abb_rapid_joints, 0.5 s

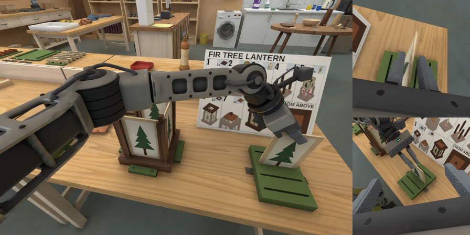R joints 12 68 48 107 -63 105 -22, 329 -388 350, 51 64 -57, 78 -62 0, 110. L joints 87 -7 -88 68 -71 45 -30, 423 -264 161, -7 -76 -64, -100 9 0, 22. Torso joints 405. Base. Camera 125 8 438, 77 8 -64, 10 -100 0
T_ROB_R: MoveAbsJ [12.3,68.3,47.6,106.9,-62.7,105.2,-22.2], vmax, fine, tool0;
T_ROB_R: g_MoveTo 110.0;
T_ROB_L: MoveAbsJ [86.9,-6.8,-88.4,68.0,-70.8,44.6,-30.0], vmax, fine, tool0;
T_ROB_L: g_MoveTo 22.1;
Set_torso [404.8];
Set_base [0.0,0.0,0.0];

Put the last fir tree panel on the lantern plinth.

T_ROB_L: g_MoveTo 0.1;
Set_base [-0.1,0.0,0.0];
